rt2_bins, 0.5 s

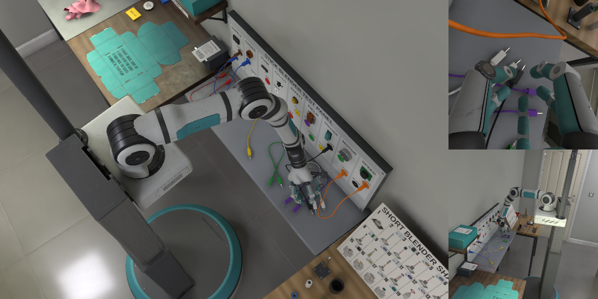R 491 -327 62, -21 -58 -79, -81 55 -19, 44, tips 0 -30 147, 29 -9 147, 18 24 146, -18 25 147, -29 -9 147. Base. Camera -69 -649 1692, 25 38 -89, 75 -66 -7

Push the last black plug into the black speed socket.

0 134 124 129 131 127 128 183 128 128 128 128 128 128 128 128 128 128 128 128 128 128 128 128 128 128
